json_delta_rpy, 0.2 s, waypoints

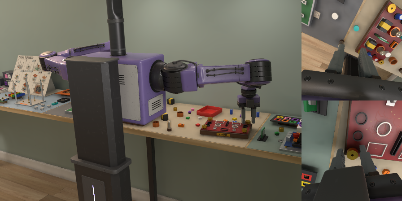R 498 -392 47, 0 -1 -100, -46 89 -1, 35. L 385 289 182, 0 0 -100, 32 -95 0, 32. Base. Camera -993 -823 600, 80 53 -28, 53 -84 -5

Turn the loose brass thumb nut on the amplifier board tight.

{"right": {"position": {"x": -0.1, "y": 0.1, "z": 0.1}, "rotation": {"roll": 0.0, "pitch": -0.1, "yaw": 0.6}}, "left": {"position": {"x": 0.0, "y": 0.2, "z": 0.0}}}
